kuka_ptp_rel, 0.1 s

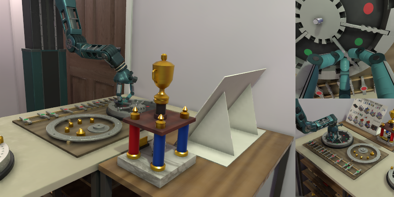R joints 3 14 77 30 -65 124, 510 22 56, 2 -3 -100, -70 -71 1, 8, tips 0 -10 152, 14 8 153, -9 5 152. Torso joints 786. Base. Camera 1260 -828 353, -56 79 -24, 81 59 5

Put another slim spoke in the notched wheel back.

PTP_REL {A1 -0.09, A2 0.02, A3 -0.39, A4 0.05, A5 0.38, A6 -0.13}
GRIP(0.0)
